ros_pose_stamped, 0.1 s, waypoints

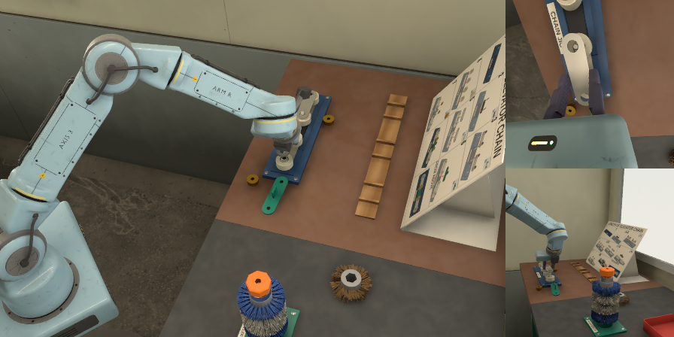R 697 -17 77, 37 32 -88, 65 -76 0, 29. Base. Camera 245 -833 1056, 26 61 -75, 87 -49 -10
pose: {position: {x: 0.6970, y: -0.0174, z: 0.0773}, orientation: {x: -0.908, y: -0.337, z: -0.234, w: 0.088}}
gripper: {position: 0.0291}
base: {forward: 0.0000, left: 0.0000, turn_left: 0.000}

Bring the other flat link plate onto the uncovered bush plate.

pose: {position: {x: 0.6970, y: -0.0174, z: 0.0743}, orientation: {x: -0.908, y: -0.337, z: -0.234, w: 0.088}}
gripper: {position: 0.0000}
base: {forward: -0.0002, left: -0.0002, turn_left: 0.000}
